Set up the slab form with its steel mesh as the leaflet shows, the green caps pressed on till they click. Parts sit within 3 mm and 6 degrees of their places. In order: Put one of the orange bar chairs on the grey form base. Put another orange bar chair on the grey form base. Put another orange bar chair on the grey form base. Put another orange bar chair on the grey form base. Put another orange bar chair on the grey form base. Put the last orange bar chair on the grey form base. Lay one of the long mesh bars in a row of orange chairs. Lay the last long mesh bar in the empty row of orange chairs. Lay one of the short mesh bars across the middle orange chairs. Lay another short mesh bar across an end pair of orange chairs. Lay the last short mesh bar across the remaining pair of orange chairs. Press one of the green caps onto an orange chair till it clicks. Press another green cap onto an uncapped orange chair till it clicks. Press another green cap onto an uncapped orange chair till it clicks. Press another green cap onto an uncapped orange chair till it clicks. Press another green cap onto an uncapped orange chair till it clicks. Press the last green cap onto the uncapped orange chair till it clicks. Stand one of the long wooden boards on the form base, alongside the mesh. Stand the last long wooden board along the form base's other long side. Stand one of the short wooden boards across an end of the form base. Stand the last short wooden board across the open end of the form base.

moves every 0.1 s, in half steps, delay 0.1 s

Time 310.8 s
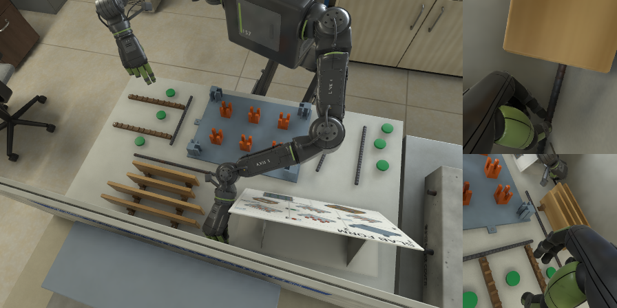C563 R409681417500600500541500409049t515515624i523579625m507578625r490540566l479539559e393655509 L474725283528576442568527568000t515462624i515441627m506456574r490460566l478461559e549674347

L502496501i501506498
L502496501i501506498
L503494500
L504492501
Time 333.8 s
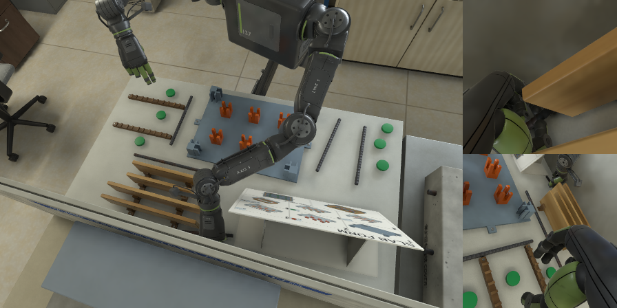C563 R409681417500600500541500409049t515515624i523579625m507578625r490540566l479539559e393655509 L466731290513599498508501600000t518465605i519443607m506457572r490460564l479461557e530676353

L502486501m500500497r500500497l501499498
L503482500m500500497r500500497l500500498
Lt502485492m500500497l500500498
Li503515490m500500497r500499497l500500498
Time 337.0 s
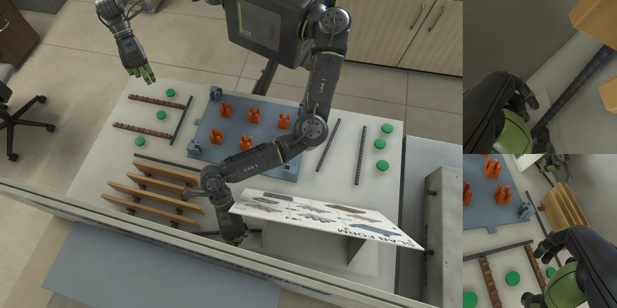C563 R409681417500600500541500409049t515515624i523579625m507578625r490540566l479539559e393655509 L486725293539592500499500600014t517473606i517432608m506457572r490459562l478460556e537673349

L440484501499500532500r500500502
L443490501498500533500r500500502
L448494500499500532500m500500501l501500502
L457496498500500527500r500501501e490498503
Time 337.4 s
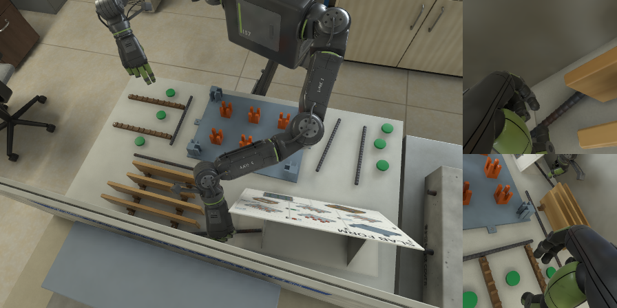C563 R409681417500600500541500409049t515515624i523579625m507578625r490540566l479539559e393655509 L473723293518598500499500600012t517472606i517434608m506456574r490459565l478460558e534673350

L470496498500500520500
L481496499499500512500
L492498501
L499498502500500503500
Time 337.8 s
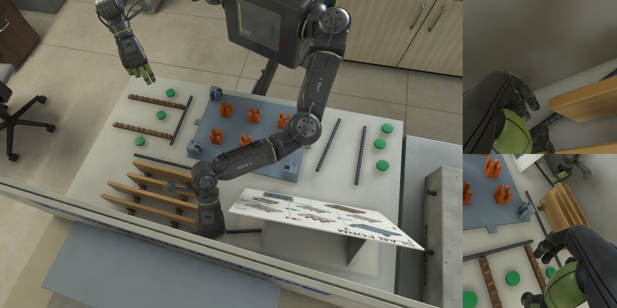C563 R409681417500600500541500409049t515515624i523579625m507578625r490540566l479539559e393655509 L465722292504600500499500600012t517472606i517434608m506456574r490460566l479460559e533673351

hold
L503498500
hold
L503500500t500499500
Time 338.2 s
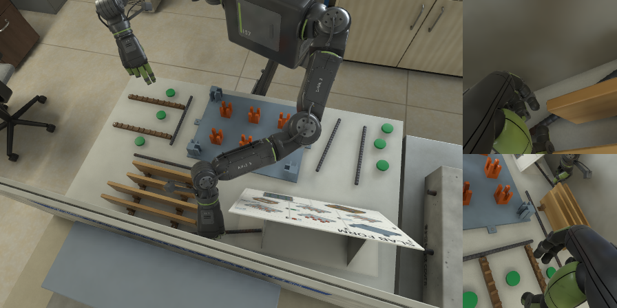C563 R409681417500600500541500409049t515515624i523579625m507578625r490540566l479539559e393655509 L464722292503600500499500600012t517472606i517434608m506456574r490460566l479460559e533673351

L502510497497496500500
L500524493497492500500
L499530494500494500500t501497499i501504499m500500499r500500499l500500499
L501530498t500496500i500504500m499500500r499500500l500501500
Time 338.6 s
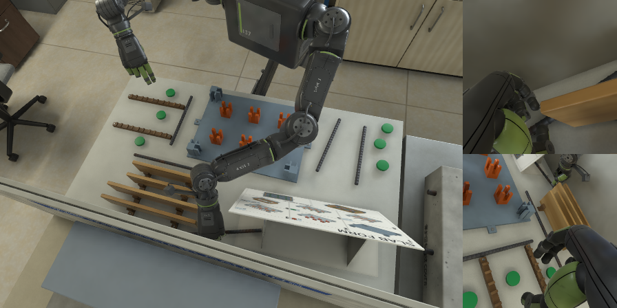C563 R409681417500600500541500409049t515515624i523579625m507578625r490540566l479539559e393655509 L464726291503600499495501600011t517471606i517434608m506456574r490460566l479460559e531674352

L503522502t500496500i500505500r500500501
L504514501i500504501r500500501
Lt500498500i500505500
Lt500498500i500505500
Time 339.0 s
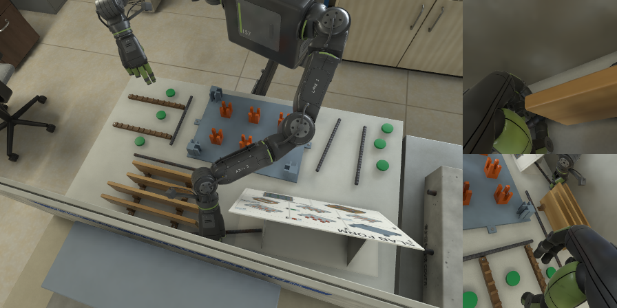C563 R409681417500600500541500409049t515515624i523579625m507578625r490540566l479539559e393655509 L464730291503600500495500600004t517467606i518439608m506457574r490460566l479461560e529676353

Lt500498500i501505500m501500500
Lt501498499i501504498r500500499
Lt501490494i502511493m500500498r500500497l500499498
Lt502482489i503516488m500500497l501500497
Lt502481488i504518487m500500497r500500497l501499497
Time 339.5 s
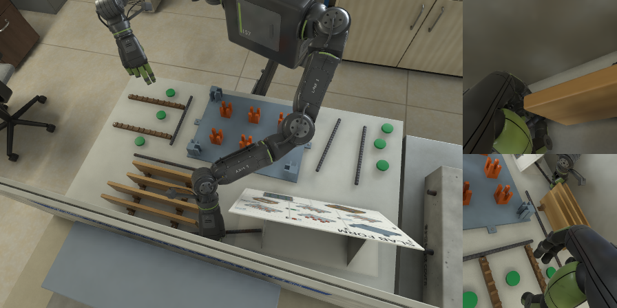C563 R409681417500600500541500409049t515515624i523579625m507578625r490540566l479539559e393655509 L464731291503600500495501600000t518465605i518443607m506457573r490460565l479461558e529676353

Lt502481489i504519488m500500497r500500497l501499497
Lm500500497r500500497
Lt503482490m500500497r500500497l500500498
Li504519486m500500497r500500497l500500498
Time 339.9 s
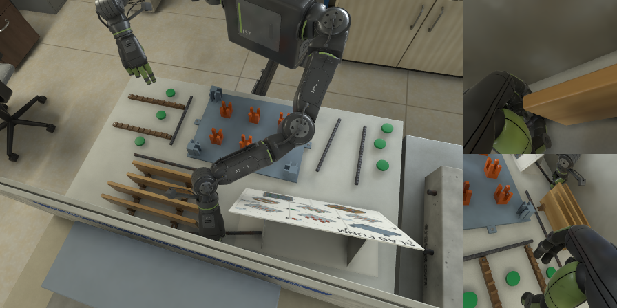C563 R409681417500600500541500409049t515515624i523579625m507578625r490540566l479539559e393655509 L464731291503600500495501600000t517464605i519443608m506456569r490460561l479460555e529676353

L504494501
Lm500500497r500499497l500499498
L502494501
hold
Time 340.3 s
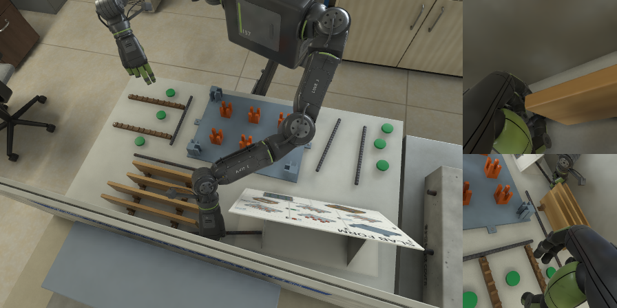C563 R409681417500600500541500409049t515515624i523579625m507578625r490540566l479539559e393655509 L464730291503600500495501600000t517464605i519443608m506456565r490460558l479459552e530676353

Lm500499498r500499499l500499499
L503492502
L503488502
L503482502m500499499r499499499
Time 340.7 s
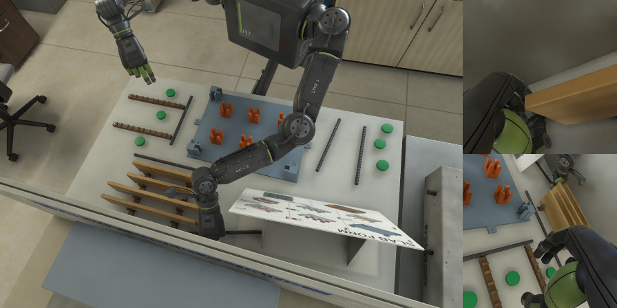C563 R409681417500600500541500409049t515515624i523579625m507578625r490540566l479539559e393655509 L464730291503600500495501600000t517464605i519443608m506456563r490459557l478458551e530676353

L505476504
L504464505
L502452504
L503448502
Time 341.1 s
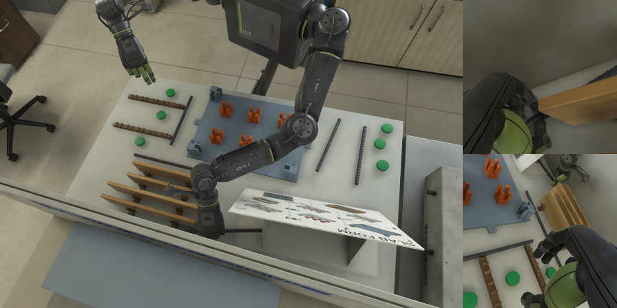C563 R409681417500600500541500409049t515515624i523579625m507578625r490540566l479539559e393655509 L464724292503600499495501600000t517464605i519443608m506455563r490458556l478458551e531674352

L504450501
L502462501
L502480501
hold
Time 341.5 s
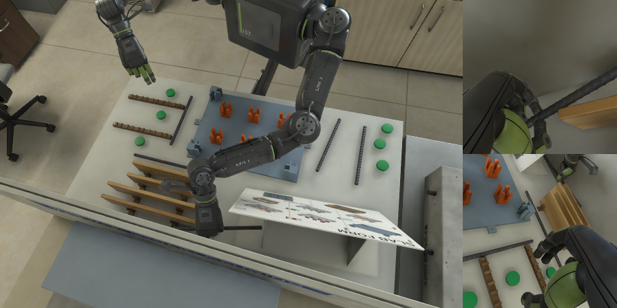C563 R409681417500600500541500409049t515515624i523579625m507578625r490540566l479539559e393655509 L464716292503600500495501600000t517464605i519443608m506455563r490458556l478458551e532671351

hold
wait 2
L503498502
hold
hold
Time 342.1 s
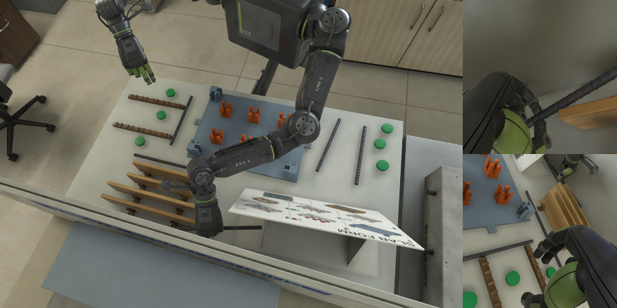C563 R409681417500600500541500409049t515515624i523579625m507578625r490540566l479539559e393655509 L464716292503600500495501600000t517464605i519443608m506455563r490458556l478458551e532670351

hold
L503486500
L502472501
L495452504
L485440511e478466499
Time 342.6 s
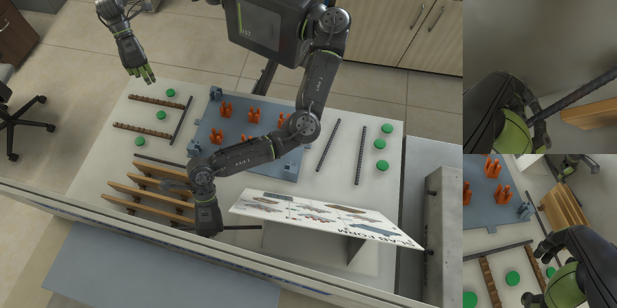C563 R409681417500600500541500409049t515515624i523579625m507578625r490540566l479539559e393655509 L464714292503600500495501600000t517464605i519443608m506455563r490458556l478458551e532670350

L466444520e463464507
L448454527500504500500e448468517
L433468535500508500500
L425478542500508500500
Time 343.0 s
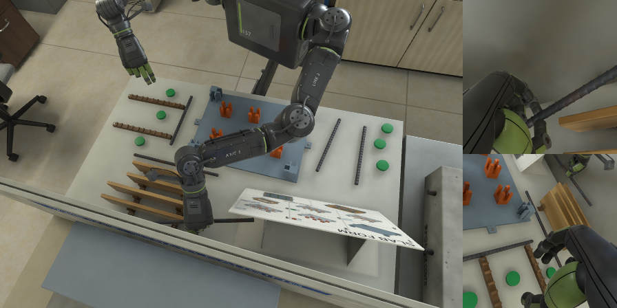C563 R409681417500600500541500409049t515515624i523579625m507578625r490540566l479539559e393655509 L457704295503600500496500600000t517464605i519443608m506455563r490458556l478458551e525663352

L425486552500510500500
L431488561499514502500
L449492574499516502500
L467494587500518500500
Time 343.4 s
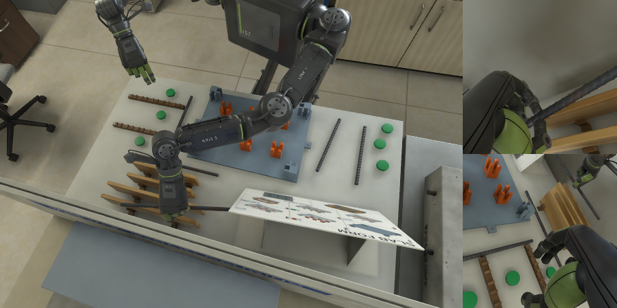C563 R409681417500600500541500409049t515515624i523579625m507578625r490540566l479539559e393655509 L440701306503600499504501600000t517464605i519443608m506455563r490458556l478458551e512660359

L484496597500522500500e519520491
L498496605502526501500e529522484
L509502607502530501500e535526483
L515504609500534500500e531524485
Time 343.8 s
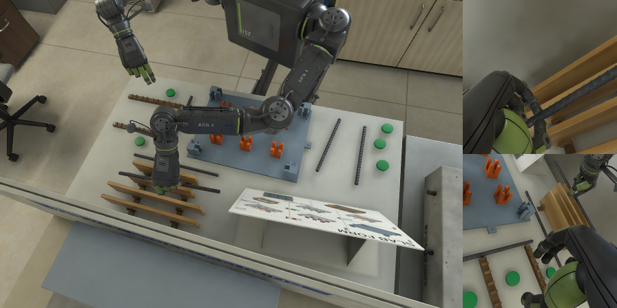C563 R409681417500600500541500409049t515515624i523579625m507578625r490540566l479539559e393655509 L435700326502600499520501598000t517464605i519443608m506455563r490458556l478458551e516664358

L519506610501536498500t503482491i504520485r500499500e528522488
L521506611503538500500e523522492
L525506609501538498500e518520496
L526504608501538498500e514518498
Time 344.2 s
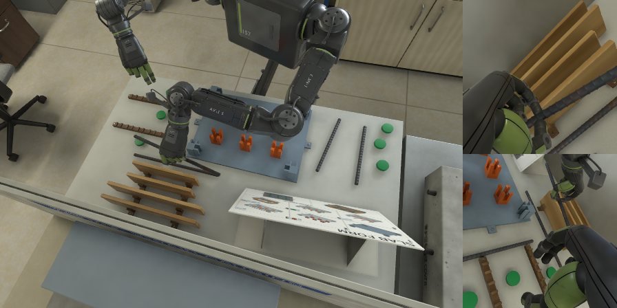C563 R409681417500600500541500409049t515515624i523579625m507578625r490540566l479539559e393655509 L438702350502600498545501589000t517464606i519444608m506455563r490457556l478458551e522670355

L527504606503538500500e510516500
L525504602503538500500e507514500
L525504592500536500500e504512501
L522502582500536500500
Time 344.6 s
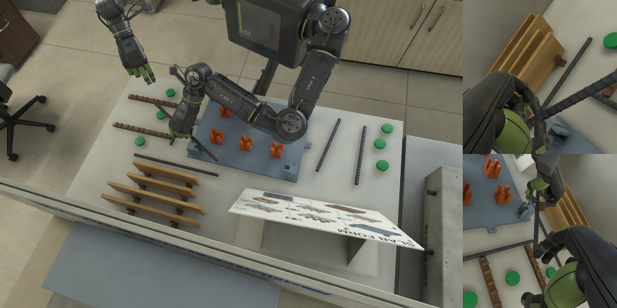C563 R409681417500600500541500409049t515515624i523579625m507578625r490540566l479539559e393655509 L443704372502600498568500573000t517464606i519444608m506455563r490457556l478458551e525673354

L519502566501532498500
L515500551501526498500
L510498527502516501500
Lt504481489i504519485
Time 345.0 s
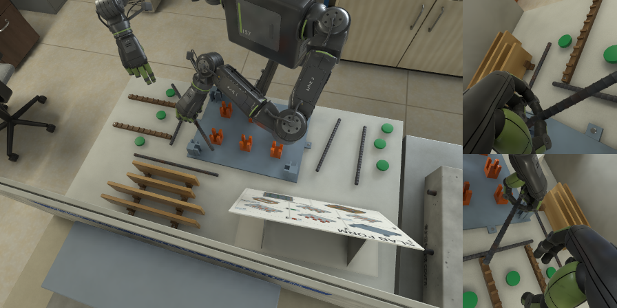C563 R409681417500600500541500409049t515515624i523579625m507578625r490540566l479539559e393655509 L447705387502600497583500556000t517464606i519444608m506455563r490457556l478458551e525675355

L503496500
hold
hold
B498499506
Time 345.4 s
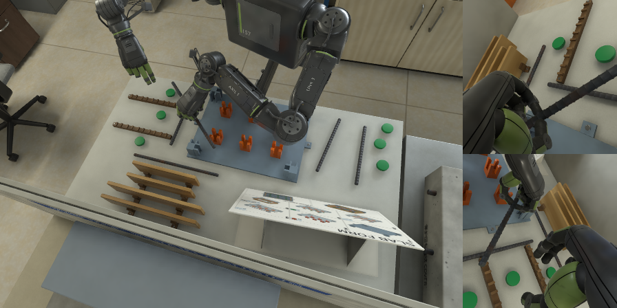C563 R409681417500600500541500409049t515515624i523579625m507578625r490540566l479539559e393655509 L447705388501600498584500554000t518464606i519444608m506455563r490457556l478458551e525676355

B494497517
B490495530
L503494502500500500500 B486493542
L503496502 B482491552
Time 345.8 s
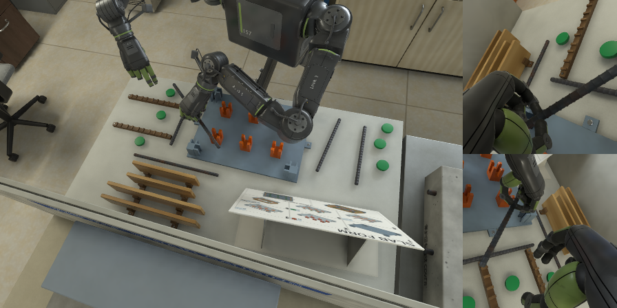C563 R412681414500600500545500411049t515515624i523579625m507578625r490540566l479539559e392655506 L451705387501600498582500557000t518464606i519444608m506455563r490457556l478458551e530676358

B479489561
B477487568
B476486574
B475486577
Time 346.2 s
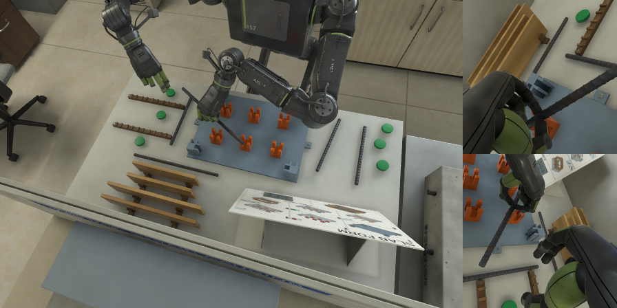C563 R423681406500600500560500420049t515515624i523579625m507578625r490540566l479539559e387655492 L466705386502600498571500571000t518464606i519444608m506455563r490457556l478458551e550676371

L502496501 B475486578
B474486577
B475486574
B477487570
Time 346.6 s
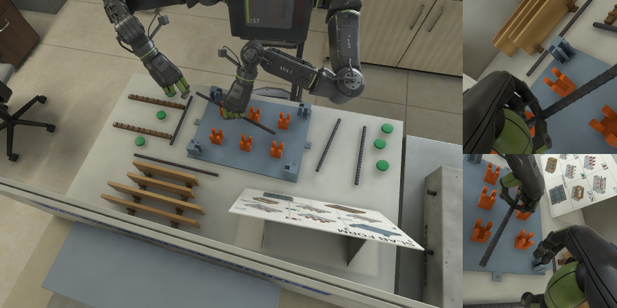C563 R439681398500600500577500436049t515515624i523579625m507578625r490540566l479539559e385655473 L486705388502600499552500585000t518464606i519444608m506455563r490457556l478458551e571676393

B480489562
B482491554
B485492544
B489494533
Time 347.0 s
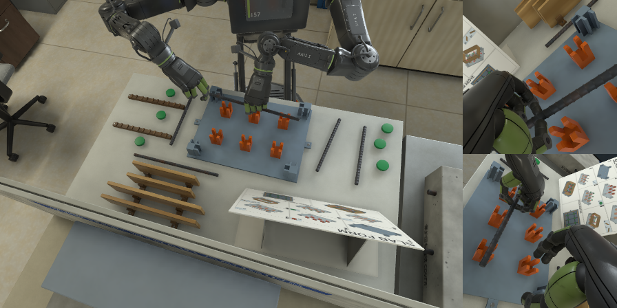C563 R454681394500600500588500452049t515515624i523579625m507578625r490540566l479539559e386655458 L502705393502600499535500594000t518464606i519444608m506455563r490457556l478458551e584676414

B493497520
B497499509
hold
hold
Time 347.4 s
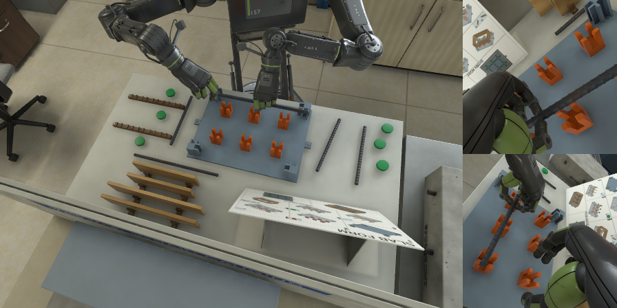C563 R459681393500600500591500458049t515515624i523579625m507578625r490540566l479539559e388655452 L507705396502600499529500596000t518464606i519444608m506455563r490457556l478458551e588676422

hold
hold
hold
hold
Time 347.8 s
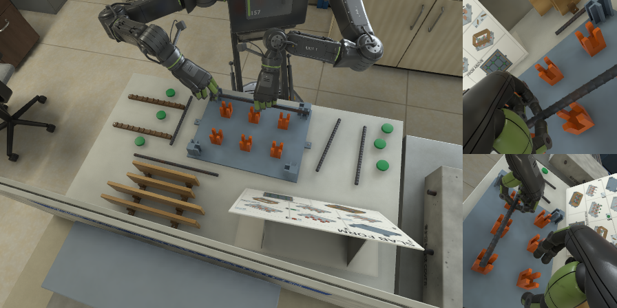C563 R460681393500600500591500458049t515515624i523579625m507578625r490540566l479539559e387655452 L507705396502600500529500596000t518464606i519444608m506455563r490457556l478458551e588676422

hold
L507502497499498502500
L512508494500496503500
L511516495500496503500
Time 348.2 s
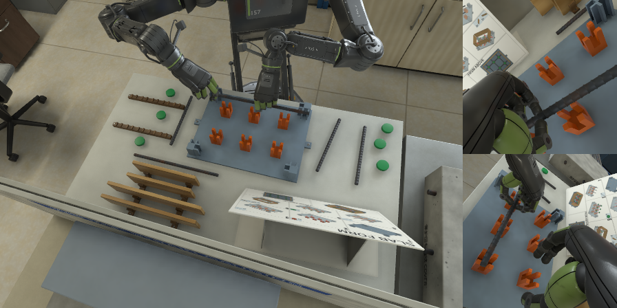C563 R459681393500600500591500458049t515515624i523579625m507578625r490540566l479539559e387655452 L508706395502600499528500596000t518464606i519444608m506455563r490457556l478458551e588676422

L507520497
L503514502499498502500
hold
L500496503
